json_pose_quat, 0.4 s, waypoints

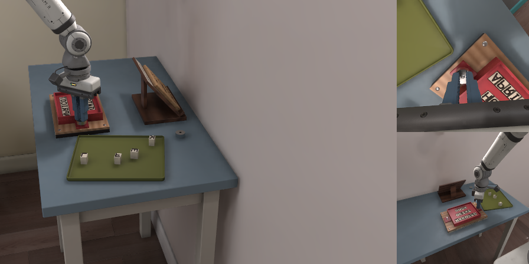R 464 74 911, 0 0 -100, -77 64 0, 10. Base. Camera 368 -1226 1596, 28 82 -49, 95 -30 5
{"arm": {"position": [0.464, 0.074, 0.911], "rotation": [0.001, -0.423, 0.906, 0.000], "gripper": 0.010}, "base": [0.000, 0.000, 0.000]}

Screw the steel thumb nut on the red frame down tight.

{"arm": {"position": [0.464, 0.074, 0.912], "rotation": [0.000, -0.294, 0.956, 0.001]}}
